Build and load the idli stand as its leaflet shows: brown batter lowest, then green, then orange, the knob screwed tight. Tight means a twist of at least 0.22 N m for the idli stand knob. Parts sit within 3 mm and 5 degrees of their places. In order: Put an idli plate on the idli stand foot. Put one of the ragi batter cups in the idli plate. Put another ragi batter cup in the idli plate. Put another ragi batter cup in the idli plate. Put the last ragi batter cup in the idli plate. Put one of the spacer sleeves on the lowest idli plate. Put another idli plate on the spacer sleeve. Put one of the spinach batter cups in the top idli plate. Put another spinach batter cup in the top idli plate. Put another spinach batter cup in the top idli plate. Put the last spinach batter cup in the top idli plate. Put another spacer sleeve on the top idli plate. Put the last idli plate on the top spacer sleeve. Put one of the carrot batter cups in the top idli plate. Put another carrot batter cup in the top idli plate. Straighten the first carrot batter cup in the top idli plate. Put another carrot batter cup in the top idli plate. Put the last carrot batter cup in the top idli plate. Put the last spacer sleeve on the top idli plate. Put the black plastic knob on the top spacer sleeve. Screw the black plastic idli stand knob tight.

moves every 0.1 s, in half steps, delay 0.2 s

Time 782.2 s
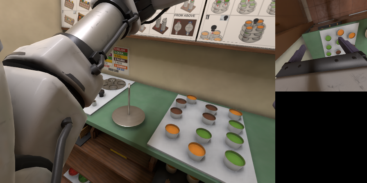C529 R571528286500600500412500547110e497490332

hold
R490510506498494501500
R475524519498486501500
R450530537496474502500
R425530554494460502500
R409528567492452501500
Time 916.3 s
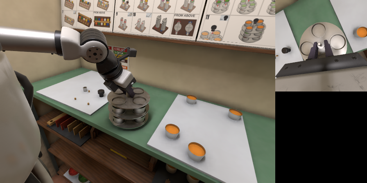C529 R495563360537582544577500436022e393508295

R499504498498502501500
R499506498499506503500
hold
R500506500500500500500
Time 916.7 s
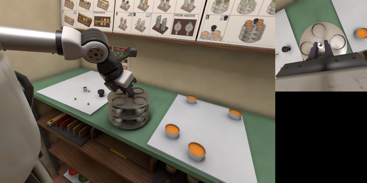C529 R495563360536582544578500437022e393508295

R499504498498494501500
R499506498498494501500
R500506500498500501500
R500506500498506501500
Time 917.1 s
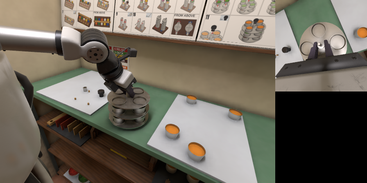C529 R495563360535582545579501438022e393507296

R499504498498506501500
R498504501500500500500
R500506500500494500500
R500506500498494501500
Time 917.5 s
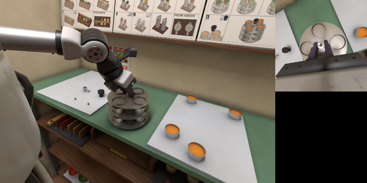C529 R495563360536582544577500436022e393508295

R501506502498498501500
R501504502498504501500
R502506499500508500500
R502506499500504500500
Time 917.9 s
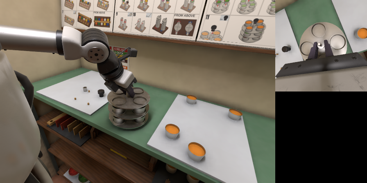C529 R495563360535582545579500438022e393507296

R503504501498496501500
R503504501498492501500
R501506497
R501506497500504500500
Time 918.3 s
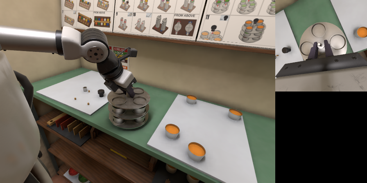C529 R495563360536582544578500437022e393508296

R501504497498508501500
R498504496
R498506496498498501500
R497506499500492500500
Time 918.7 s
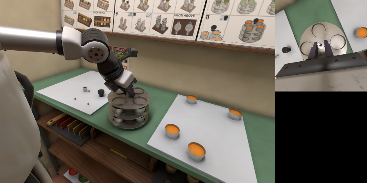C529 R495563360536582544577501436022e393508295

hold
R497506497498502501500
R497506499498506501500
R496504500498506501500
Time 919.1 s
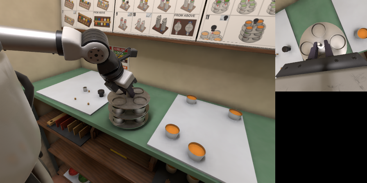C529 R495563360535582546579501438022e393508296

R496504502498500501500
R496506502498494501500
R499506503499492503500
R499504503499498503500
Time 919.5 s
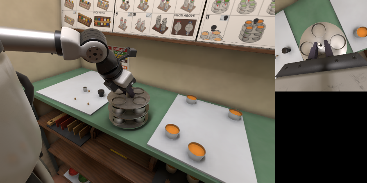C529 R495563360536582544577500437022e393508295

R499506503500504500500
R501506502500506500500
R502506499
R503504501500496500500
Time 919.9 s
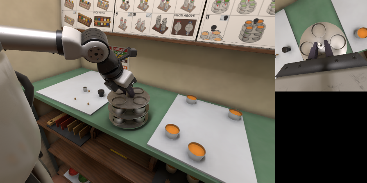C529 R495563360536582544578500437022e393508295

R502504499500492500500
R504506498498496501500
R503506497498504501500
R500506496498508501500
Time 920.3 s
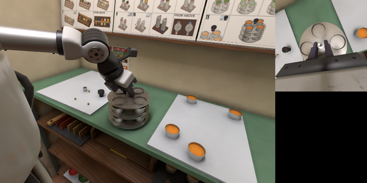C529 R495563360535582546579501439022e393507296

R500504496
R498506496497498499500
R499506498497492499500
hold
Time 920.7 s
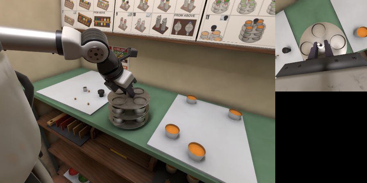C529 R495563360536582544577501436022e393508295

R498504496498502501500
R499506498498508501500
hold
R499504498498498501500
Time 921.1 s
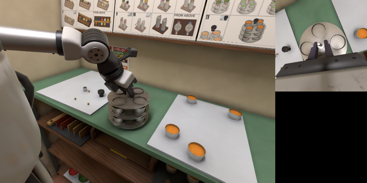C529 R495563360536582545578500437022e393508295

R499504498498494501500
R500506500498494501500
R500506500498500501500
R499506498500506500500
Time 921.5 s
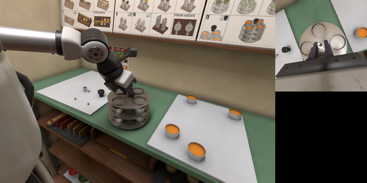C529 R495563360536582545578500438022e393508295

R500504500500506500500
R500506500498500501500
R500506500498494501500
R500504500498494501500
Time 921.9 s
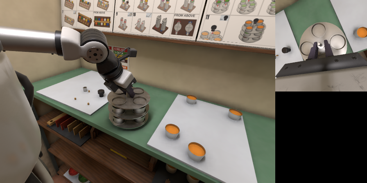C529 R495563360536582544577500436022e393508295

hold
R500506500500504500500
R501506497500508500500
R499506498498504501500
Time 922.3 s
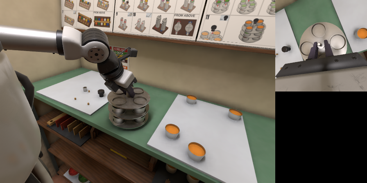C529 R495563360535582545578500438022e393508296

R498504501498496501500
R498506501498492501500
R499506498
R499504498500502500500
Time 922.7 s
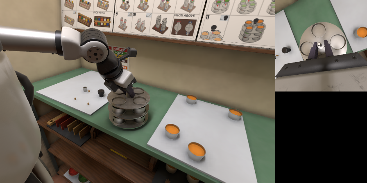C529 R495563360536582545578500437022e393508296

R498506501498508501500
hold
R500504500500498500500
R501504502501492502500
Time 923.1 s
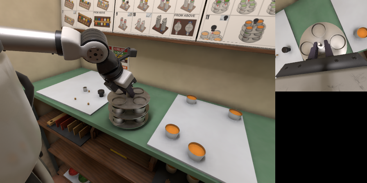C529 R495563360536582544577500436022e393508295

R499506503
R501506502498500501500
R503504501498506501500
R502506499500506500500
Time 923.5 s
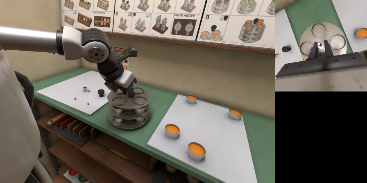C529 R495563360535582545579501438022e393508296

R502506499500500500500
R502506499500496500500
hold
hold
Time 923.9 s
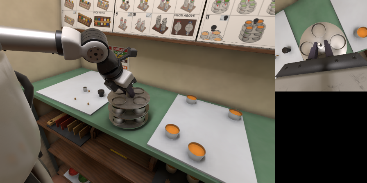C529 R495563360536582544577501436022e393508296

R502502499
R502502499497500499510
R502502499497500499509
hold
hold
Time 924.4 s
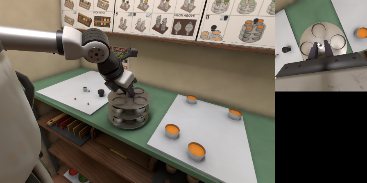C529 R495563360535582545578500437022e393508296

hold
hold
hold
hold
R490480487
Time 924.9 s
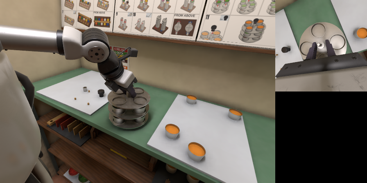C529 R495563360536582544578500437030e393508296

R481460473
R488454460500502500500
R503464455
R531482466501502502500
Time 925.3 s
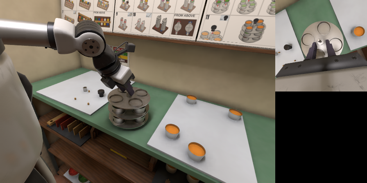C529 R493557355536582544578500437031e391505290

R557496481499504503500
R581510504498506501500
R595520526498506501536
R596526541498506501500
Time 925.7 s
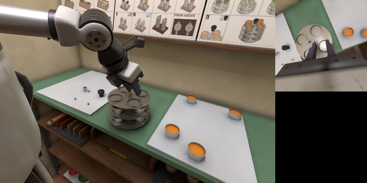C529 R504555351536583543576501435031e397500299

R595528548498506501500
R593530553
R592532555500504500500
R590534556500506500500
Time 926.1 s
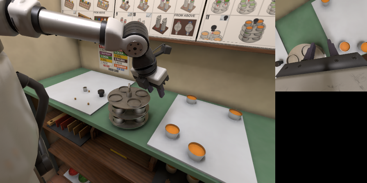C529 R523560359537584540574500432048e411499316

R589534559500506500500
R590534561500506500500
R590532561500506500500
R588530561500506500500
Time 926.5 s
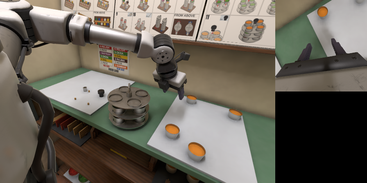C529 R542568372538584538571500429067e430504332

R588526561500506500500
R582516559500504500500
R572510555500504500500
R551506540
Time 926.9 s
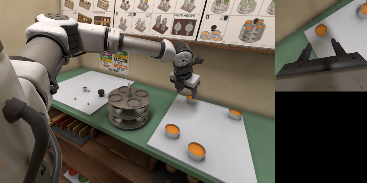C529 R564574387539585536567500426067e455512343

R530508525500502500500
R512504513
hold
hold
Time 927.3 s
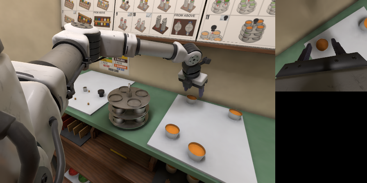C529 R572575392539585535566500425067e463515344

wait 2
R500516500
R499530498
R499536498
R500530500
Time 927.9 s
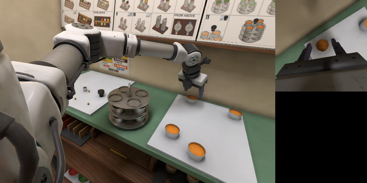C529 R572576393540585535566500425067e464516344

R500520500
R500510500
R500504500
hold
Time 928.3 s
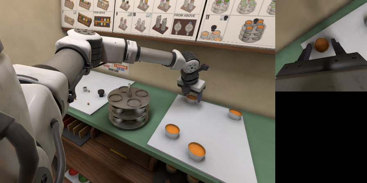C529 R572583392540585535566500425067e464519345

R500500500500500500474
hold
hold
hold
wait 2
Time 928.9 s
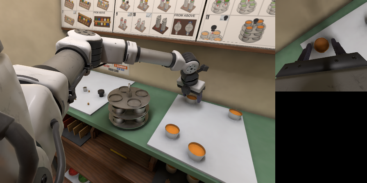C529 R572583392540585535566500425064e464519345

hold
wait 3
R497482499
R492462497
R472458485500502500500
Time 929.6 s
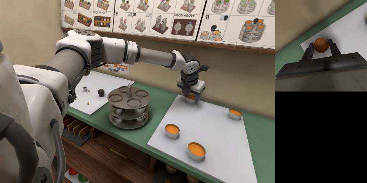C529 R572583392539585535566500425049e464519345

R451464475500506500500
R431466468500508500500
R419464466500508500500
R414462464500508500500
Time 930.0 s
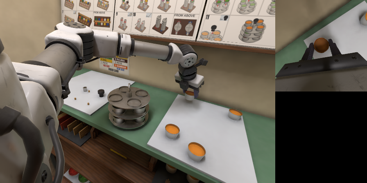C529 R564575388540585534564500423049e452513342

R414460464500508500500
R414460464498508501500
R412460465498510501500
R413460466500510500500
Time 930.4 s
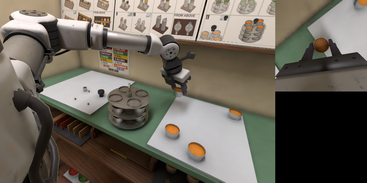C529 R545566381543585532559501420049e432508334

R413460466500508500500
R412462465500508500500
R413466466500508500500
R418474469498508501500
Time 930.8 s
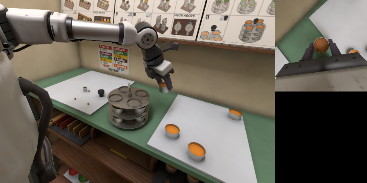C529 R526557373545585529554501416049e414506322

R428484471498508501500
R450500479
R472514490500502500500
R488512498500502500500
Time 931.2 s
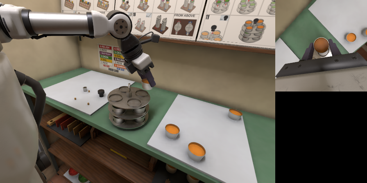C529 R510553366546585526549500413049e402509310

hold
R500500500
hold
hold
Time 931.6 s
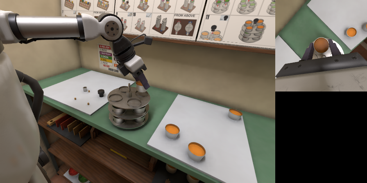C529 R507555365546585526549500413049e401510309

R502514499
R502526499
R502522499
R500510500
R498504501500496500500
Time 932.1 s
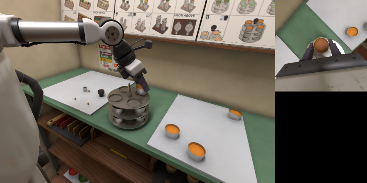C529 R508558365546585526548500413049e401511309

R497502503500492500500
R495500509500486500500
R494498511500482500500e503478497
R493500514500480500500e506476498
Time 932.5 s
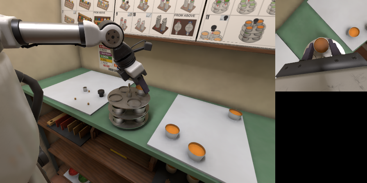C529 R507559366545585529554500416049e401510309

R491500515500478500500
R490500513500478500500
R489500511500480500500
R490500508500482500500
